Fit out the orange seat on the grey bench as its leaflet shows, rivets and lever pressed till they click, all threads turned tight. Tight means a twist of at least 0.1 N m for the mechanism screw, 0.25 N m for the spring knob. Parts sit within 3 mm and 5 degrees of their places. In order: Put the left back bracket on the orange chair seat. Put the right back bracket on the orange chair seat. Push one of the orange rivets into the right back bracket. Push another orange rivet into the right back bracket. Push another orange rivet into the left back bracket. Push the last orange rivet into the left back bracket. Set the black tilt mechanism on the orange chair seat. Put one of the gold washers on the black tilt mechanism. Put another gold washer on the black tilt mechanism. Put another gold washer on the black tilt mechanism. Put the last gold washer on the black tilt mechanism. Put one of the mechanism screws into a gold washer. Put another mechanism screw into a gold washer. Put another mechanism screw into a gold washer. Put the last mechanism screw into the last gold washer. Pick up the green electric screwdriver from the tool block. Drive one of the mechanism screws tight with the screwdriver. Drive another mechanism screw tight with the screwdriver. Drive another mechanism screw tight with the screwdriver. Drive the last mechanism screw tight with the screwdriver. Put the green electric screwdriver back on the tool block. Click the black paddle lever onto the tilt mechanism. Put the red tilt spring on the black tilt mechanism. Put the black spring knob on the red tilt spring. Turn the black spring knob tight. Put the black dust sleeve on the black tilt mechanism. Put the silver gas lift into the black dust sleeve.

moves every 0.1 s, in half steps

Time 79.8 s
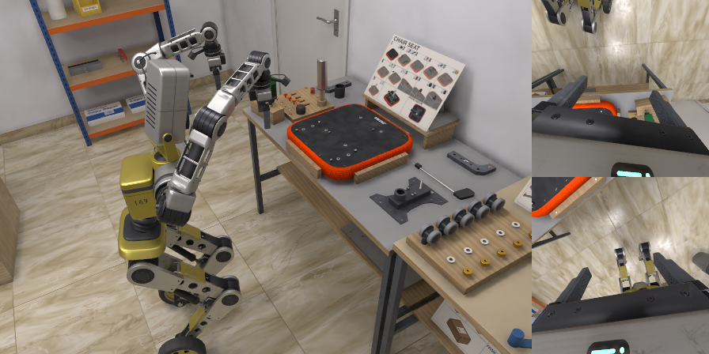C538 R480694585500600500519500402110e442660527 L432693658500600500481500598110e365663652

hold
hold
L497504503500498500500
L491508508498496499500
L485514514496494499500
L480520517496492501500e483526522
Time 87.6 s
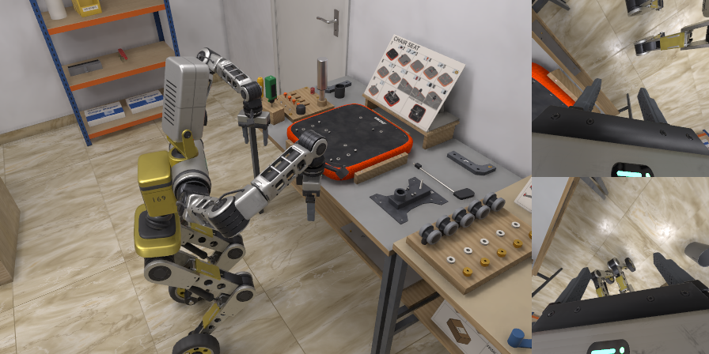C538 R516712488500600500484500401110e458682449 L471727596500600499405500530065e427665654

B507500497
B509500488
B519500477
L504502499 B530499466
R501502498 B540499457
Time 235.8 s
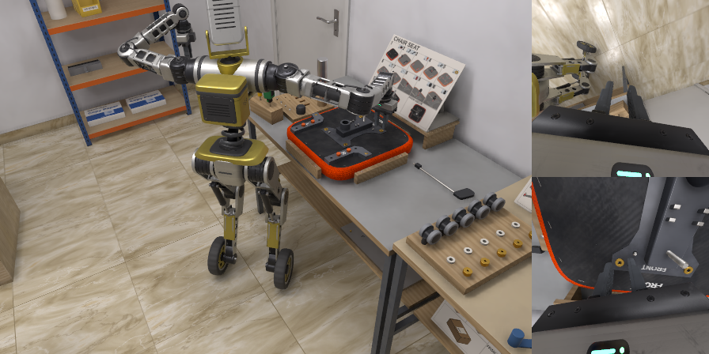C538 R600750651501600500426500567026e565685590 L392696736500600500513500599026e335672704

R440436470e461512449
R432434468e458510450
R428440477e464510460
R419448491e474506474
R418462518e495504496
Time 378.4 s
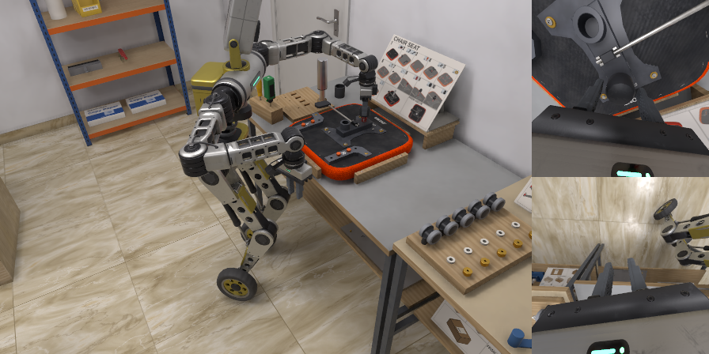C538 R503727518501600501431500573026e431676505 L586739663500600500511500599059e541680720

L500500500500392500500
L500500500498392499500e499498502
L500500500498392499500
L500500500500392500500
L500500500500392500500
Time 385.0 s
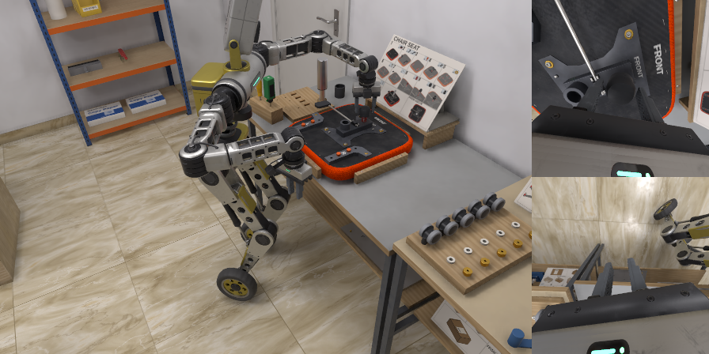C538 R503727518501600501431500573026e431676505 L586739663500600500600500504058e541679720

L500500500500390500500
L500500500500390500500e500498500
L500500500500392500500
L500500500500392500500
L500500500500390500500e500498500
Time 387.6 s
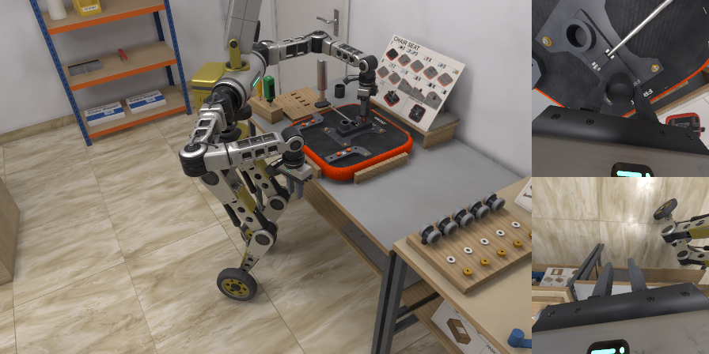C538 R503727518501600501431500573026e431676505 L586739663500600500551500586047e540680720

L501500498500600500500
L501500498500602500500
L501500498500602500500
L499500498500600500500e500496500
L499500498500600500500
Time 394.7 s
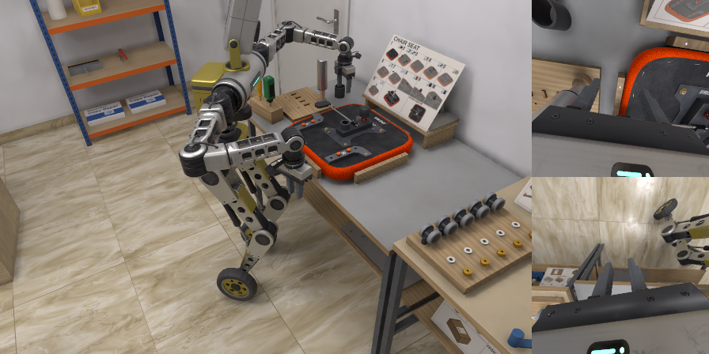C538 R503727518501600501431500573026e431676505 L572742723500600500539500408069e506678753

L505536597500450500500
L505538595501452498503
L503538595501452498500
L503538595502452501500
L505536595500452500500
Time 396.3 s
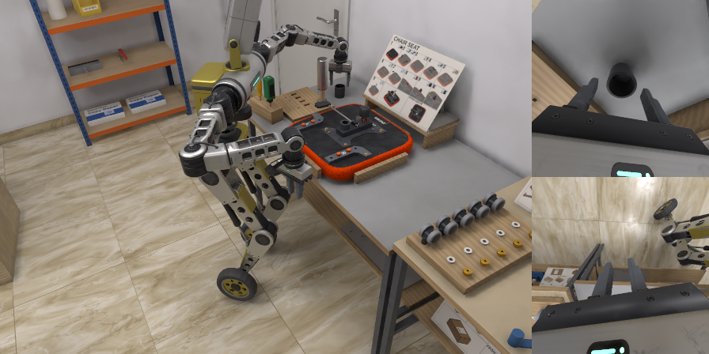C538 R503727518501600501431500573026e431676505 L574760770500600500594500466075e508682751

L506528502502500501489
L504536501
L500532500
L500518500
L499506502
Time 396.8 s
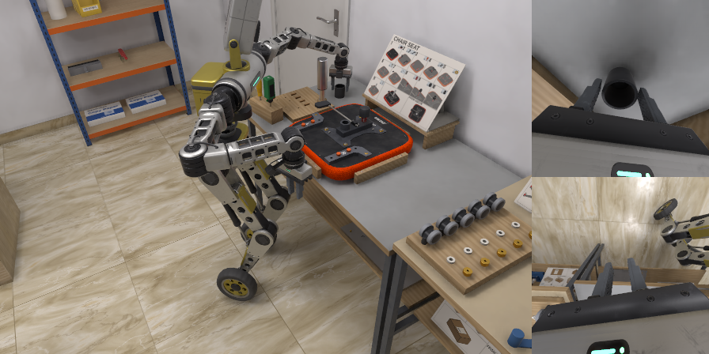C538 R503727518501600501431500573026e431676505 L575767770500600501594500466064e512684749

hold
L500500500
L500500500500500500460
L500500500500500500460
L500500500500500500460
L500500500500500500490
L500500500500500500490
L500500500500500500490
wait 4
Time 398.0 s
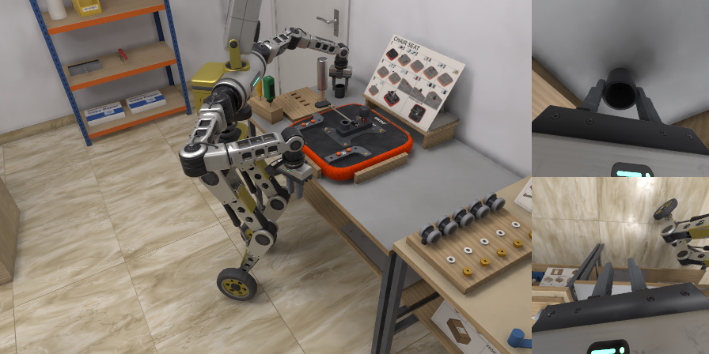C538 R503727518501600501431500573026e431676505 L575768770500600501594500466053e512684749

L501478498
L502456492
L508440473
L515434450
L520430437
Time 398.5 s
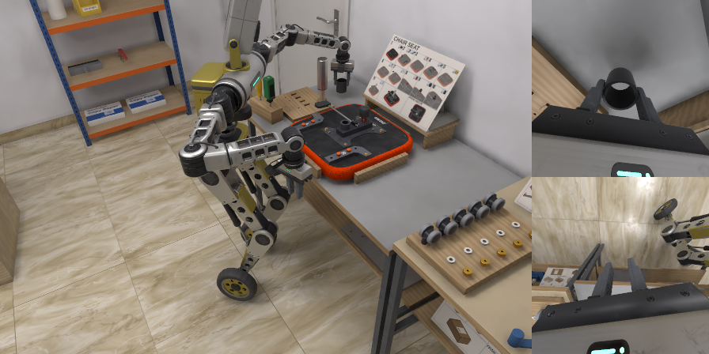C538 R503727518501600501431500573026e431676505 L577756764500600501594500466053e508681751

L520430433
L520430433
L520432431
L519436427
L514442423
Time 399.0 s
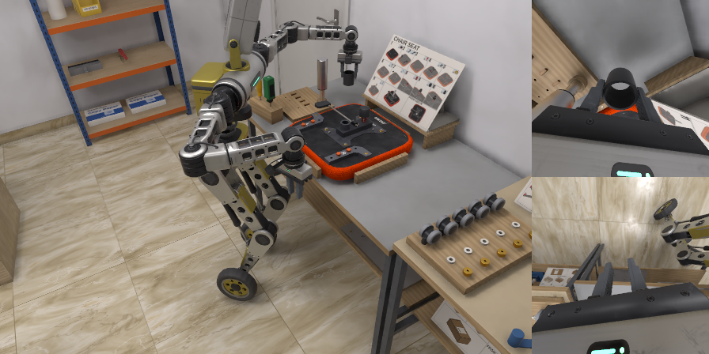C538 R503727518501600501431500573026e431676505 L582737745500600501594500466053e510679751

L504456416
L492474408
L483488403
L478496404e512496495
L476500403e517496490
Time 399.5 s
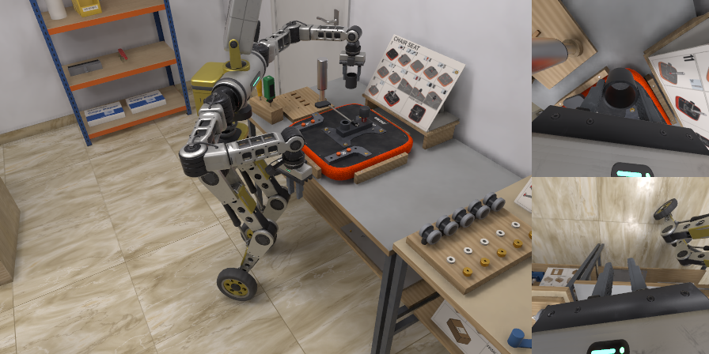C538 R503727518501600501431500573026e431676505 L580730720500600501594500466053e514678749

L477502401e523500486
L477502401e528500483
L476498403
L476500403
L476500403
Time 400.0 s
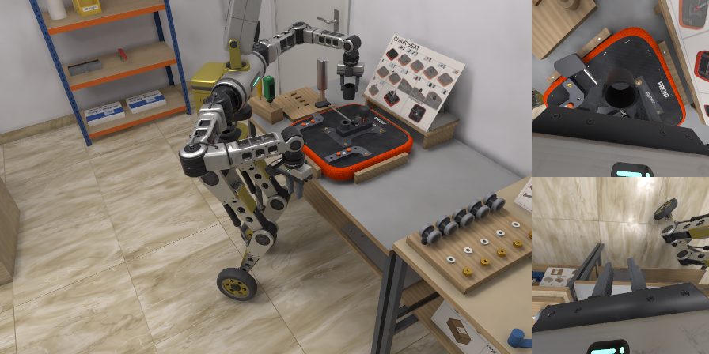C538 R503727518501600501431500573026e431676505 L573730693500600501594500466053e522678743

L476500403
L476500403
L478500404e546500451
L478500404e545498446
L478500404e545498440
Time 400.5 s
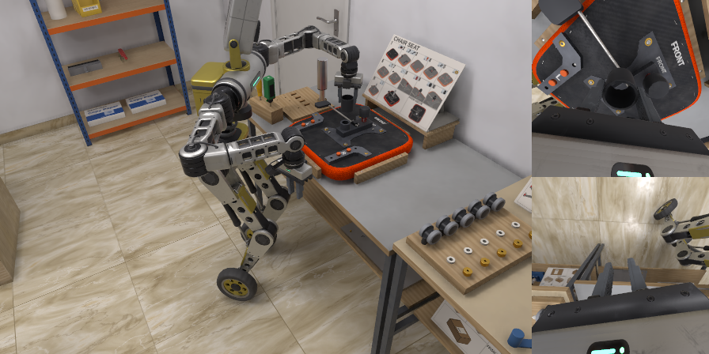C538 R503727518501600501431500573026e431676505 L567730666500600501594500466053e534678730

L478502410e541500437
L484510435
L492520464
L496516486
hold
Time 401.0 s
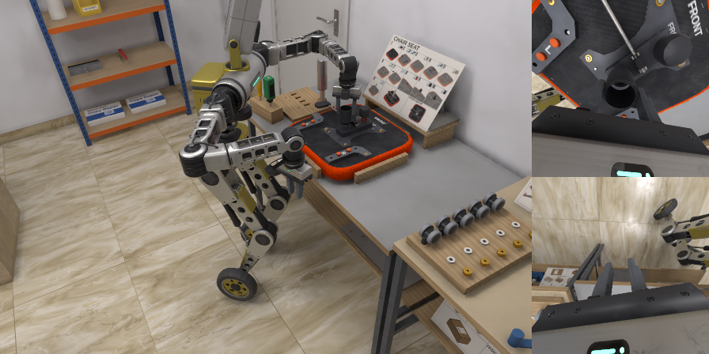C538 R503727518501600501431500573026e431676505 L563733651500600501594501466053e541680720

hold
hold
hold
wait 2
L502510501
L503522503500502500500
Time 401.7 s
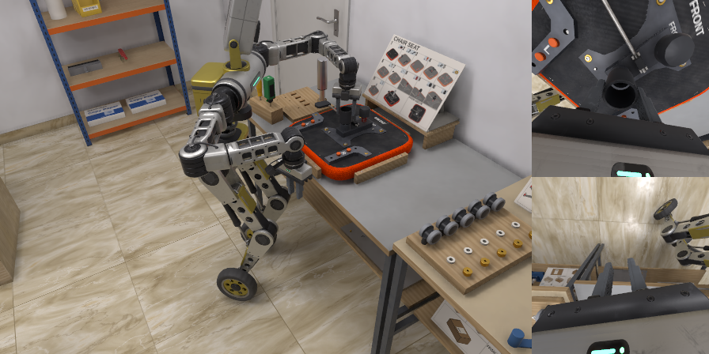C538 R503727518501600501431500573026e431676505 L563734652500600501594501466053e541680720

L501526502
L501522502
L500522500
L500522500
L500522500
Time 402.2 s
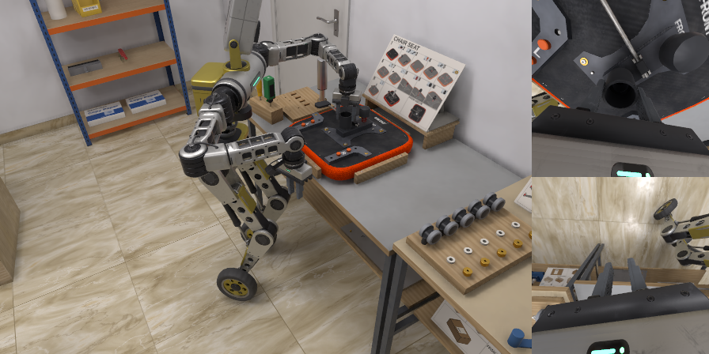C538 R503727518501600501431500573026e431676505 L564741652500600500594500465053e540683720

L500520500
L500512500
L500504500
hold
hold
L500504500500500500517
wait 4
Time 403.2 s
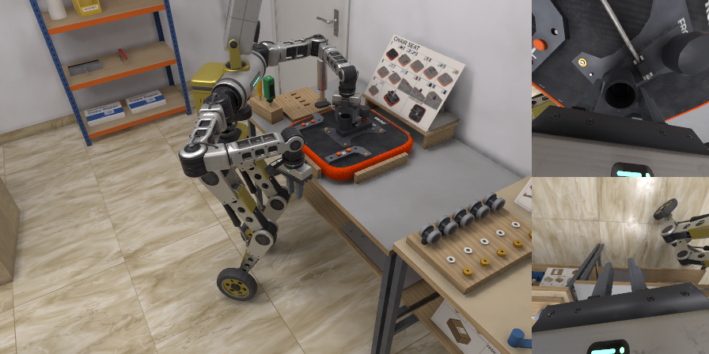C538 R503727518501600501431500573026e431676505 L564743652500600501594501465070e540684720

hold
hold
hold
L500488500
L500470500
L496452513
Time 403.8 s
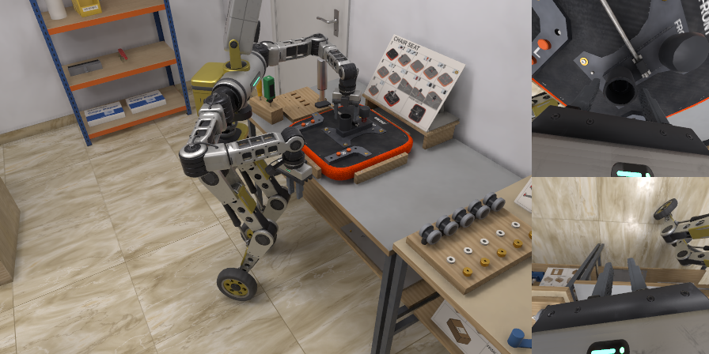C538 R503727518501600501431500573026e431676505 L563739652500600500594500465070e540683720

L486440533
L479440556
L472452575
L469460585
L466462586
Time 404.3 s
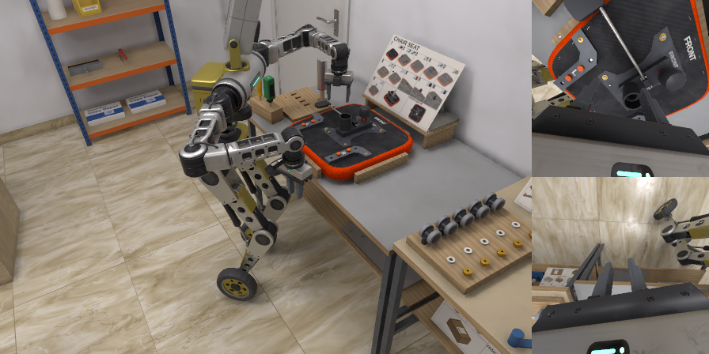C538 R503727518501600501431500573026e431676505 L557725670500600500594500465070e530678735

L467464584
L469464585
L469464585
L467462584
L466462586500500500500
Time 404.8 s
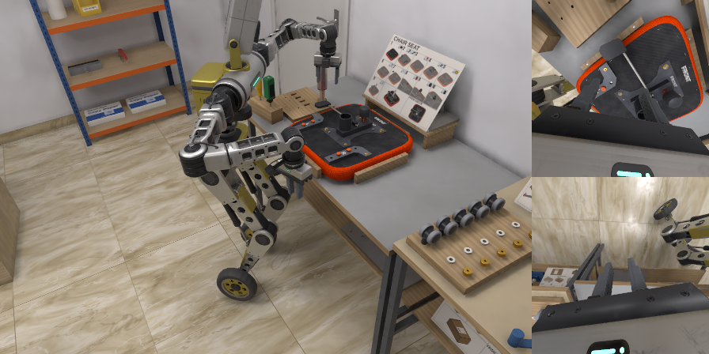C538 R503727518501600501431500573026e431676505 L548714694500600500594500465070e510676751

L468464587
L471466585
L475468586
L486474592e437508517
L502486594e450510513
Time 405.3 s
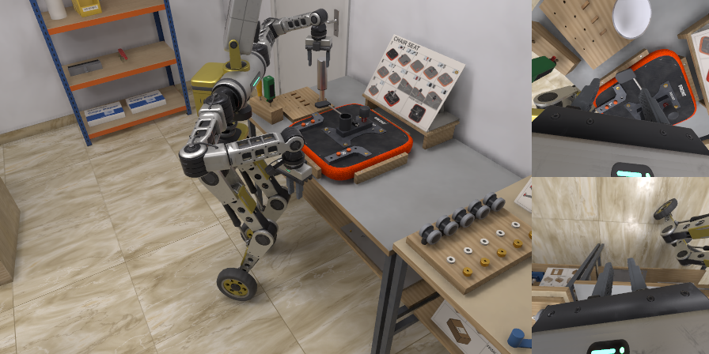C538 R503727518501600501431500573026e431676505 L541706718500600500594499465070e488676758

L516498594499500502503e465508506
L525506591e478502504
L527508579e489500503
L522508561e495500503
L514506537e500500500
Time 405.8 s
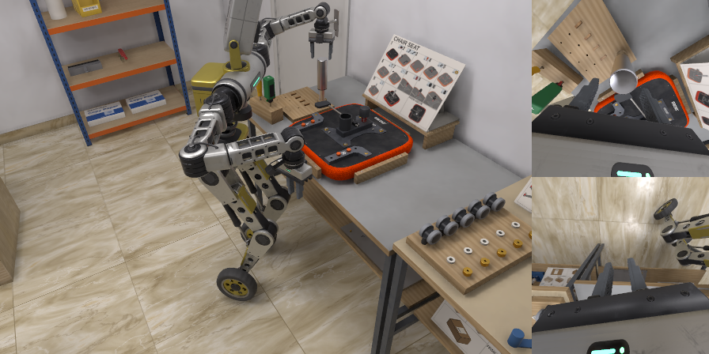C538 R503727518502600501431500573026e431676505 L547707739499600499594500465073e482677759

Le502500501
L503500503
hold
hold
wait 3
L501512498501500498496
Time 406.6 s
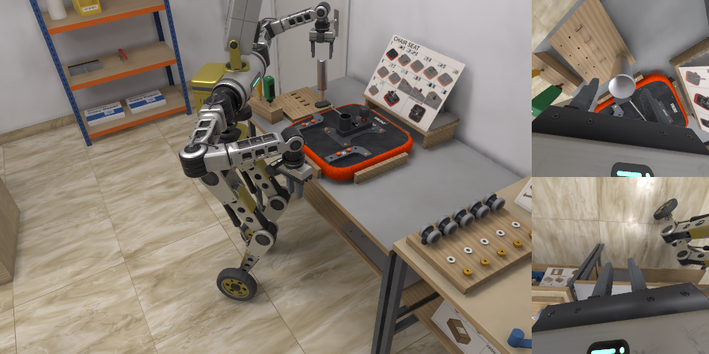C538 R503727518501600501431500573026e431677505 L548707740500600500594500465073e482677759

L503526497502500499490
L503540497
L502548499500500500497
L500544500
L500532500
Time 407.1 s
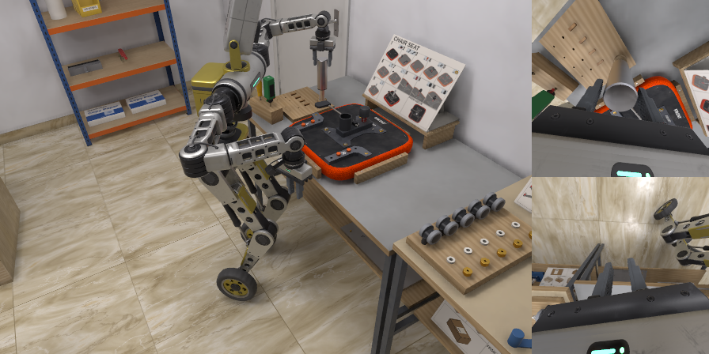C538 R503727518501600501431500573026e431677505 L548718740500600500594500465060e480677759

L500516500
L500504500
hold
hold
L500500500500500500460
L500500500500500500460
L500500500500500500460
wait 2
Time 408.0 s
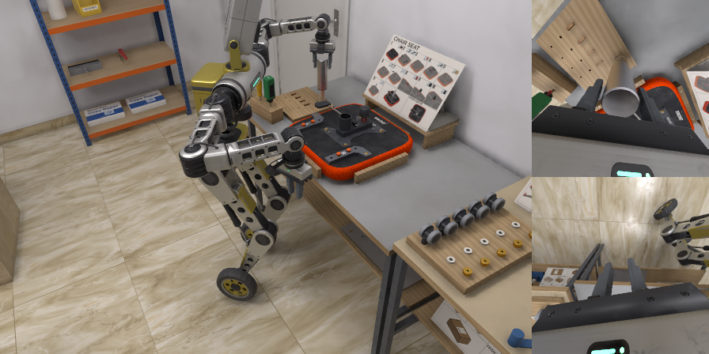C538 R503727518501600501431500573026e431677505 L548720740500600500594500465057e480677759

hold
L500500500500500500460
L500500500500500500490
L500500500500500500490
L500500500500500500490
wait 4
L500478500
L501452498
L502420492
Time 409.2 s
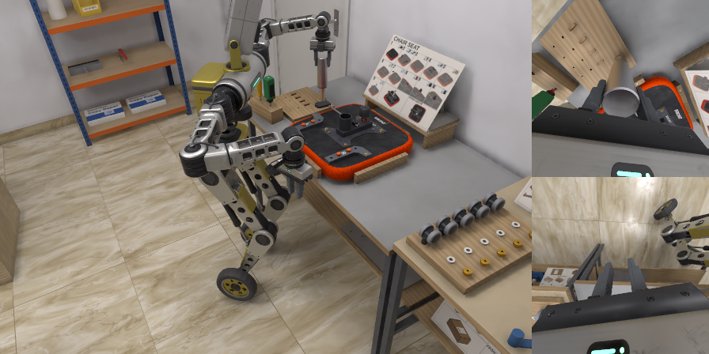C538 R503727518501600501431500573026e431677505 L548716740500600500594500465050e481677759

L504400487
L508422479
L510456472
L511472470
Re499500502 L511472470e524482495
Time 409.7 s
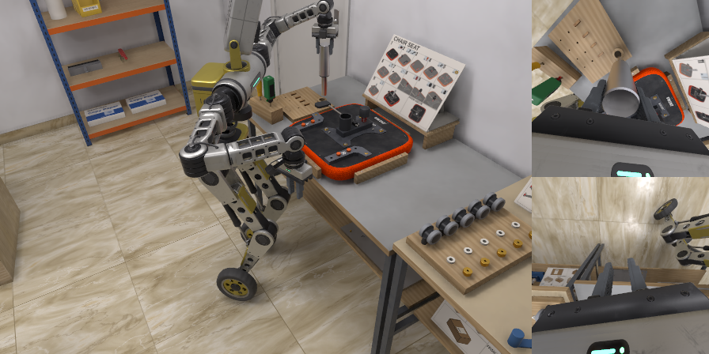C538 R503727518501600501431500573026e431677505 L550699734500600500594500465050e490676758

L511470470e523476492
Re500498500 L508478473e518480495
L509484478e517490492
L506488481e517496492
L506486481
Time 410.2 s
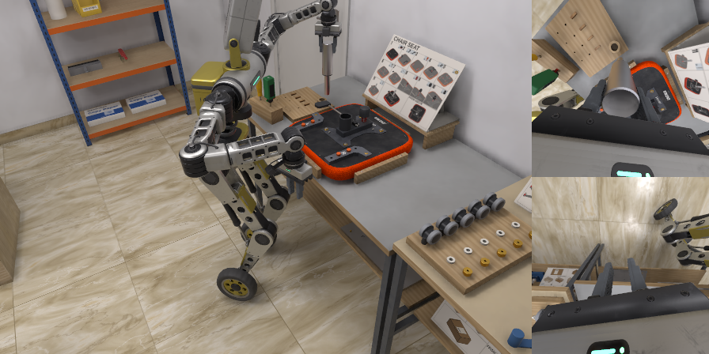C538 R503727518501600501431500573026e431677505 L553695727500600500594500465050e495672757

L506488481
L505488483
L505488483
L508486481
L508486481
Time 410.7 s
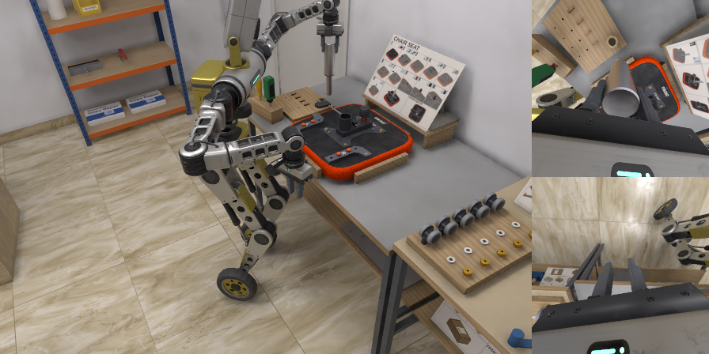C538 R503727518501600501431500573026e431674505 L555693722500600500594500465050e499670755

L505490483
L498492499
hold
hold
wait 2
R498504499 L498496499
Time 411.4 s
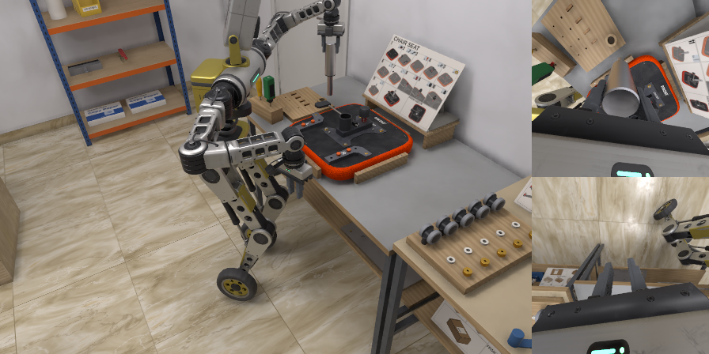C538 R503727518501600501431500572026e431674505 L555693721500600500594500465050e500670755

R498512499e500512500 L498504499e500512500
R501518498e500520500 L498510499e500520500
R501516498e502518501 L500508500e500522500
R500506500 Le502512501
hold
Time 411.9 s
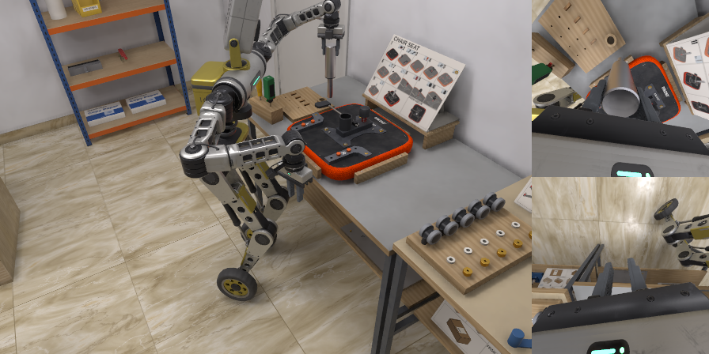C538 R503730518501600501431500573026e431677505 L555696721500600500594500465050e500673755

hold
hold
L506502495
L512508489
L515510484
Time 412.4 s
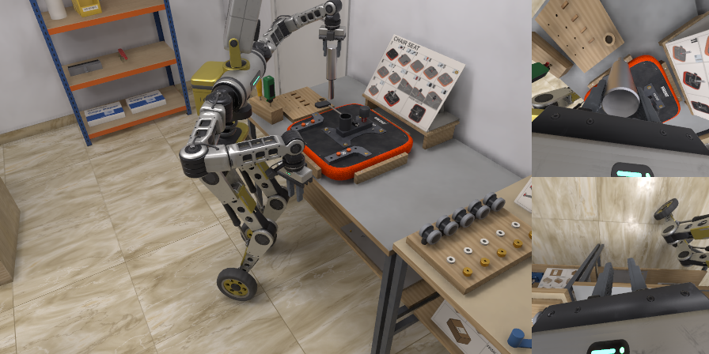C538 R503730518501600501431500573026e431677505 L557698720500600500594500465050e501674755

Re500502500 L518508482e521510492
L519502477
L521498473
L521496464
Re500502500 L522494461e535496481
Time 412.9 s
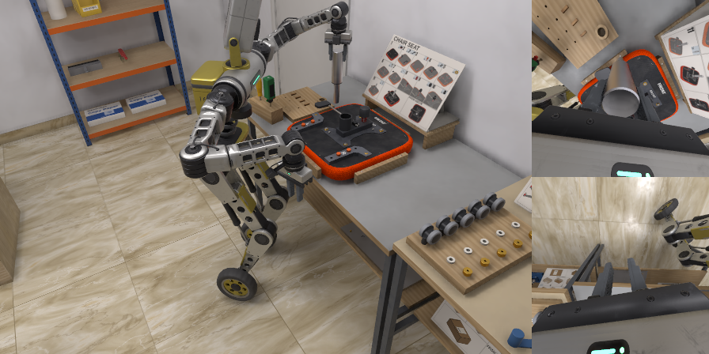C538 R503730518501600501431500573026e431677505 L563700712500600500594500465050e509676751

Re500504500 L525494451e540496476
Re500504500 L529494444e546498470
Re500504500 L528490441e547496468
Re500504500 L523484442e543490467
L518474439e542482464
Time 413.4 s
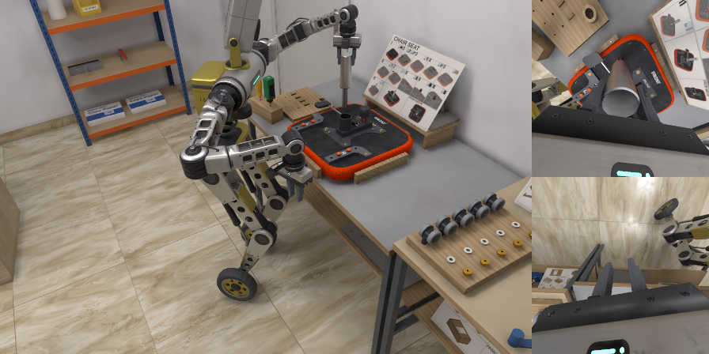C538 R503730518502600501431500573026e431678505 L570698697500600500594500465050e521675743

Re501494498 L515466436e541474460
L507456440e533462464
Re500492500 L497446445e522454467
L488438449e517450472
L485438450e512446472
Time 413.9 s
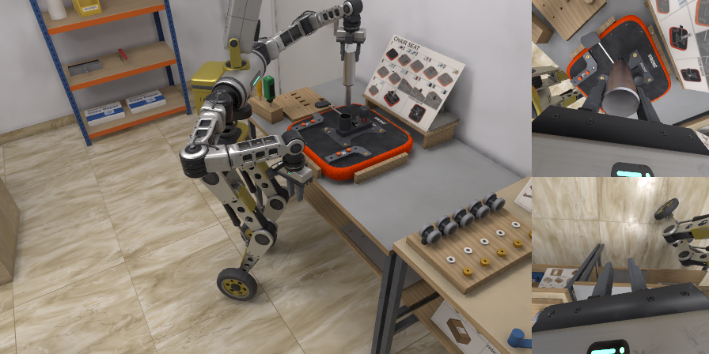C538 R503730518501600501431500573026e431677505 L570686682500600500594500465050e530664734

L485444446e511446468
L484452439498500499500e510446465
L484466433e506448466
L483476430e505448462
L483484428e509456457
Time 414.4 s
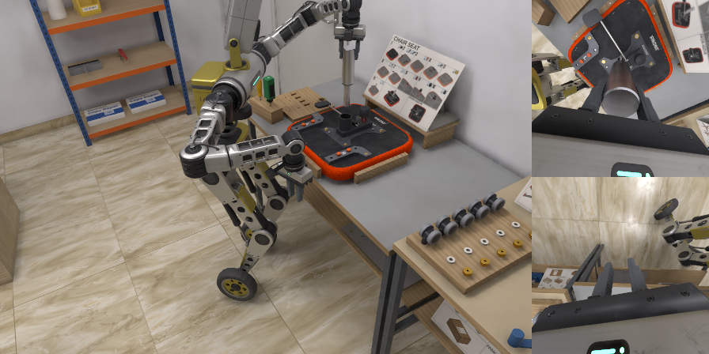C538 R503730518501600501431500573026e431677505 L566677664500600500594500465050e533650724

L484488427e512466453
L487500438e514480460
L490514455e512494472
L494514477e506500485
L498502491e502500494
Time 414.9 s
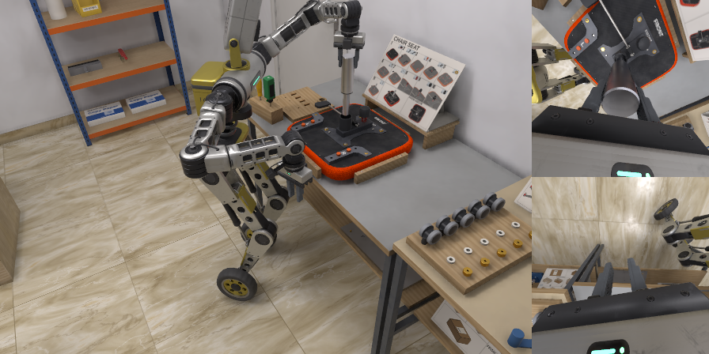C538 R503730518501600501431500573026e431677505 L563680651500600500594500465050e536646715

Le501498498
hold
hold
hold
hold
L498504501
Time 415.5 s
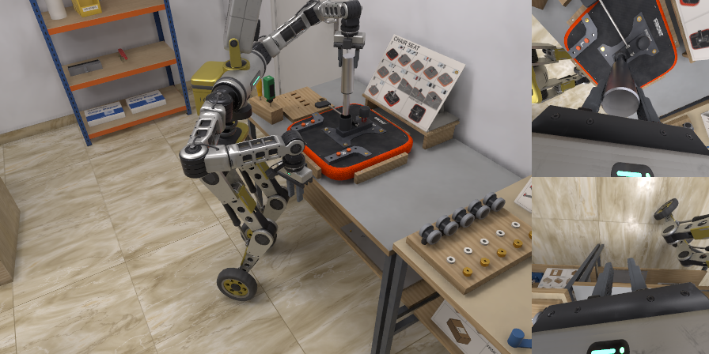C538 R503730518501600501431500573026e431677505 L563680651500600500594500465050e536646715

L498516501502500501500
L498524499
L499526498
L500524500
L499518502
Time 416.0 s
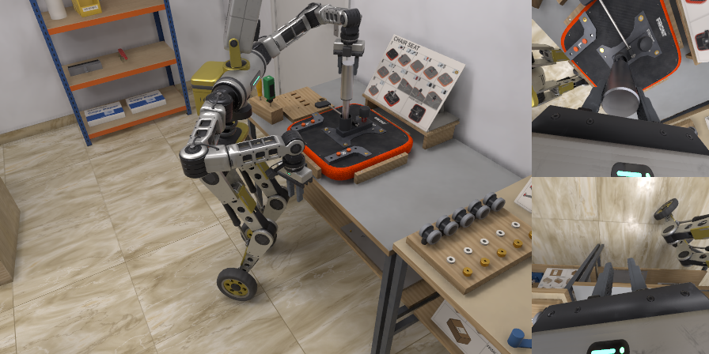C538 R503730518501600501431500573026e431677505 L563688651500600500594500465050e537649716

L498508501
L498498499
hold
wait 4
L501498498
L501504498
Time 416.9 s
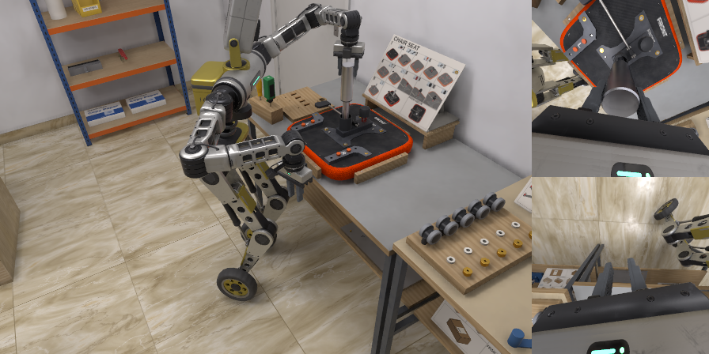C538 R503730518501600501431500573026e431677505 L563689651500600500594500465050e537650717

L501506498
L500506500
L500504500
L500504500
L498500499
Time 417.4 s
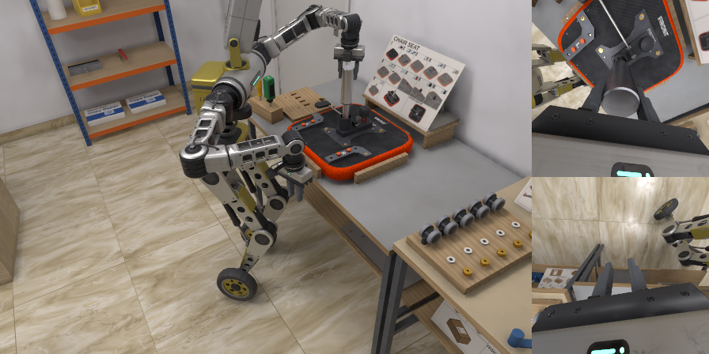C538 R503730518501600501431500573026e431677505 L564692651500600500594501465050e537651717

hold
hold
L500494500
L500496500
L500504500e497498503
L498512499e499502504
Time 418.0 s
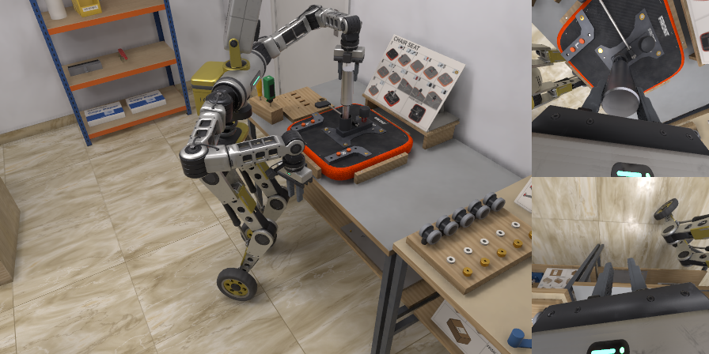C538 R503730518501600501431500573026e431677505 L564694651500600500594500465050e537651717

L498514499e498502506
L498514499
L500510500
L500508500
hold
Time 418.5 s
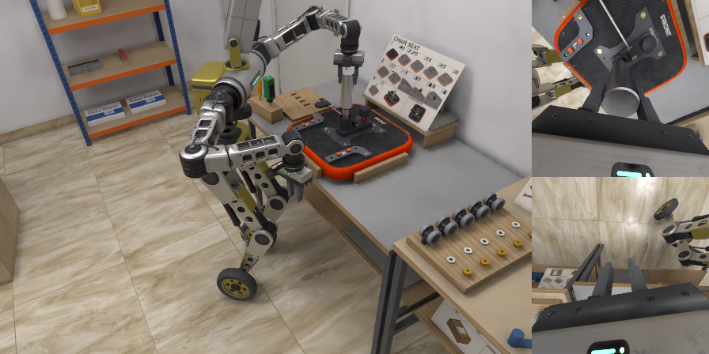C538 R503730518501600501431500573026e431677505 L564698651500600500594500465050e537652718

hold
hold
L500508500500500500520
hold
L500504500
hold
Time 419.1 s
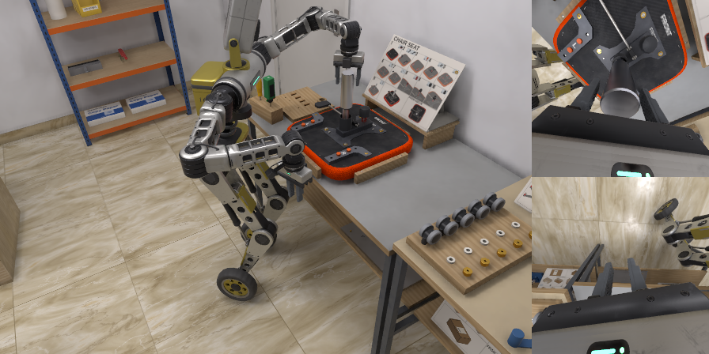C538 R503730518501600501431500573026e431677505 L564699651500600500594500465070e538653718

L498488499
L500466500
L500444513
L501430532
L505440560
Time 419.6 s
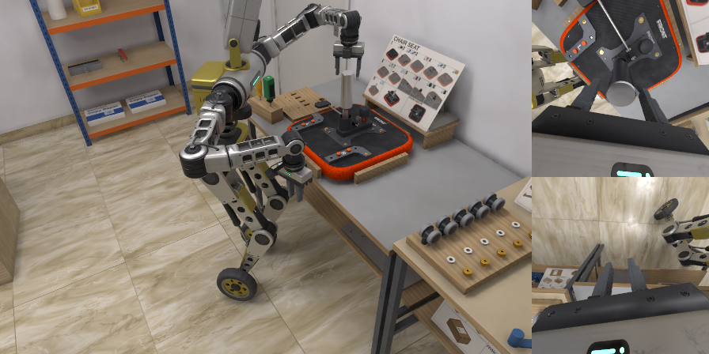C538 R503730518501600501431500573026e431677505 L564688654500600500594500465070e536650719

L508468588e467504555
L508496602e461518568
L507510604e459528567
L507526598e461538562
L507546590e461542555
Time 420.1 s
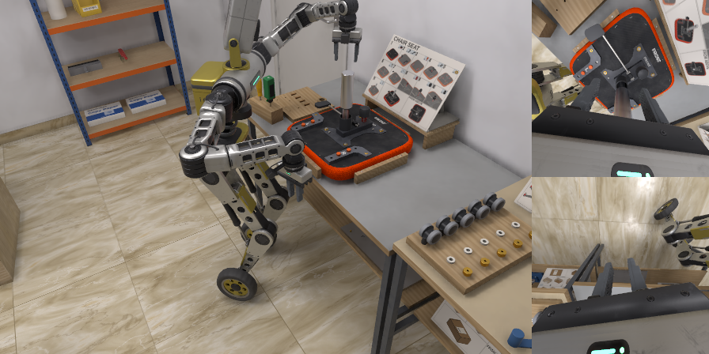C538 R503730518501600501431500573026e431677505 L566686680500600500594500465070e526656736

L506552573e464536546
L503544553
L502530530
L500514513
hold
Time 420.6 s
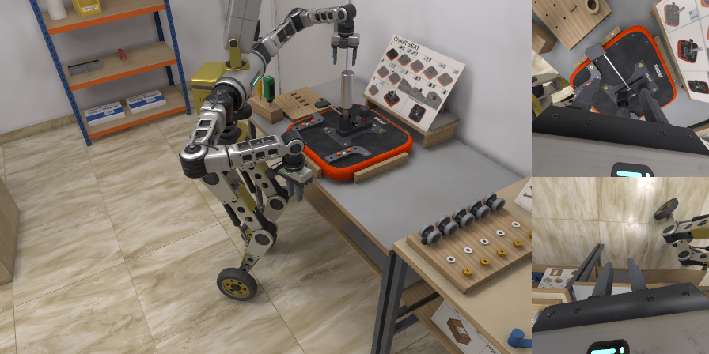C538 R503730518501600501431500573026e431677505 L566696693500600500594500465070e519662743

hold
hold
hold
hold
hold
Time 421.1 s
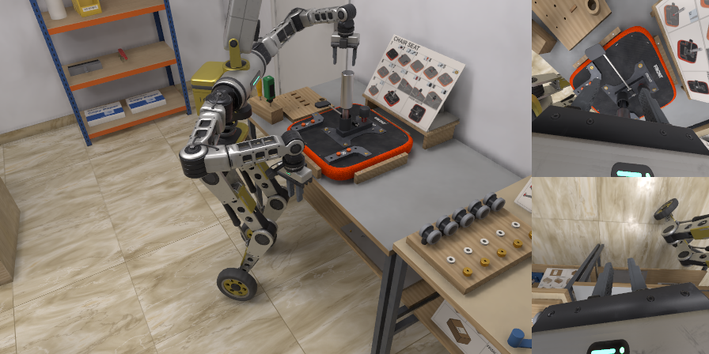C538 R503730518501600501431500573026e431677505 L566696693500600500594500465070e519662743

hold
hold
hold
hold
hold
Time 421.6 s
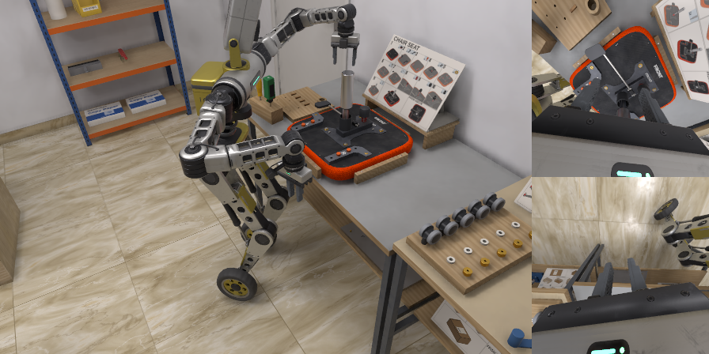C538 R503730518501600501431500573026e431677505 L566696693500600500594500465070e519662743

done
